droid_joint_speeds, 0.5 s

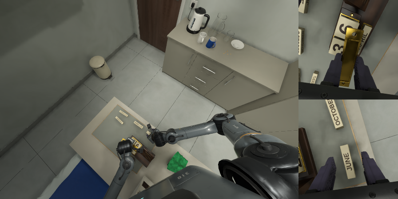R joints 16 34 -86 103 -1 -61 -114, 258 -59 95, 31 13 -94, 38 -93 0, 52. L joints -15 19 -47 112 41 -87 47, 245 118 149, 5 4 -100, -61 79 0, 28. Torso joints 661. Base. Camera 211 -23 989, 33 -15 -93, -41 -91 0

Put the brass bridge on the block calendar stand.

[0.00, 0.00, 0.00, 0.00, 0.00, 0.00, 0.00, 0.44, 0.03, 0.07, -0.22, 0.00, -0.06, 0.05, -0.02, 0.79, 0.000, 0.000, 0.000, 0.000]
